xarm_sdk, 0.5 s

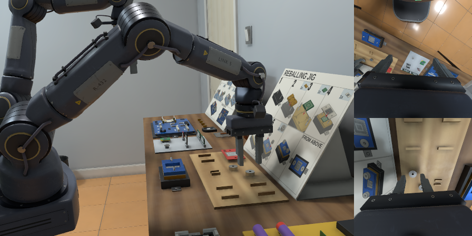R 579 -327 50, -1 0 -100, -95 31 0, 39. L 396 47 294, 0 0 -100, 0 100 0, 110. Camera -1 -1025 349, 46 87 -19, 88 -48 -6
right.set_servo_cartesian([578.9, -326.7, 50.1, 179.7, -0.1, -108.0])
right.set_gripper_position(302)
left.set_servo_cartesian([396.4, 47.3, 293.8, 179.9, -0.1, 180.0])
left.set_gripper_position(850)

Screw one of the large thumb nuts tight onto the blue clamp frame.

right.set_servo_cartesian([579.2, -326.9, 45.0, 180.2, 0.2, -107.6])
left.set_servo_cartesian([396.0, 47.3, 293.9, 179.9, -0.1, 180.0])
